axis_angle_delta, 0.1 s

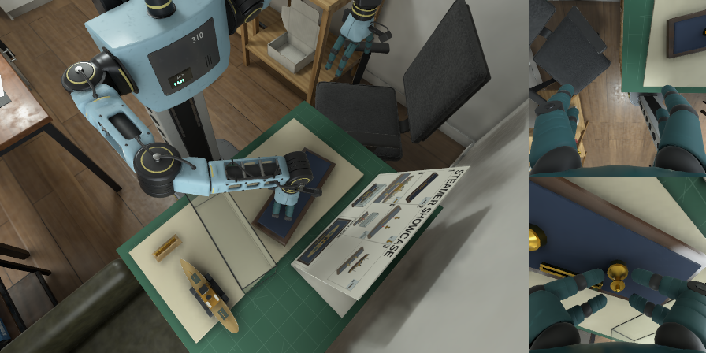R 506 -20 859, -8 -7 -99, 61 -79 0, 29, tips 18 -22 109, 19 23 109, -19 22 109, -19 -21 109. L 378 366 1084, 0 0 -100, 0 -100 0, 112, tips 19 66 131, 19 -66 131, -19 -66 131, -19 66 131. Base. Camera 702 -278 1687, -32 30 -90, 69 72 0

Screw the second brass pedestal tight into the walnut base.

right position: 1.1 -0.6 0.0; rotation: 0.00 0.00 1.00 37.5; gripper: 2.8; thumb: 0.0 0.0 0.0; index: 0.0 -0.1 0.0; middle: 0.0 0.0 0.0; ring: 0.0 0.0 0.0
left position: 0.0 0.0 0.0; rotation: 0.61 0.74 -0.29 0.1
base: 0.0 0.0 0.0
